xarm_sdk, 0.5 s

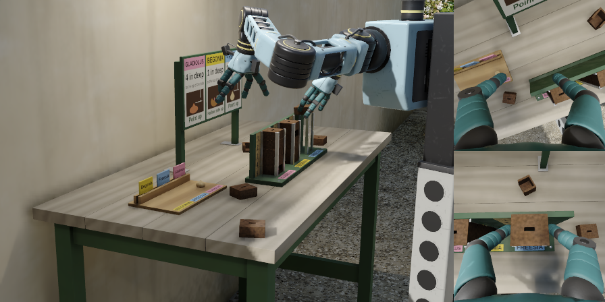R 398 10 158, 47 19 -86, 37 -93 0, 51, tips 17 -33 132, 19 34 131, -19 77 124, -19 -77 124. L 355 371 238, 26 0 -97, 0 -100 0, 70, tips 18 43 131, 19 -43 131, -19 -92 115, -19 92 115. Base. Camera -868 1554 498, 71 -66 -24, -68 -73 0
right.set_servo_cartesian([397.8, 9.7, 158.1, -179.9, -30.7, 21.5])
right.set_gripper_position(389)
right.move_thumb(17.5, -33.1, 131.5)
right.move_index(18.6, 34.1, 131.2)
right.move_middle(-18.6, 76.7, 124.3)
right.move_ring(-18.6, -77.0, 123.7)
left.set_servo_cartesian([354.8, 371.0, 237.6, 179.8, -15.0, -0.1])
left.set_gripper_position(533)
left.move_thumb(18.4, 43.3, 131.3)
left.move_index(18.6, -42.9, 131.1)
left.move_middle(-18.6, -91.8, 115.4)
left.move_ring(-18.6, 91.9, 115.1)
base.move(0.0, 0.0, 0.0)

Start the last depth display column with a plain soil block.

right.set_servo_cartesian([397.8, 9.6, 146.0, -179.6, -34.9, 21.1])
right.set_gripper_position(275)
right.move_thumb(17.6, -26.0, 130.5)
right.move_index(18.6, 20.5, 129.1)
right.move_ring(-18.6, -76.2, 123.7)
left.set_gripper_position(532)
left.move_thumb(18.5, 43.4, 131.4)
left.move_index(18.6, -42.8, 131.7)
left.move_middle(-18.6, -91.3, 115.9)
left.move_ring(-18.6, 92.1, 114.9)
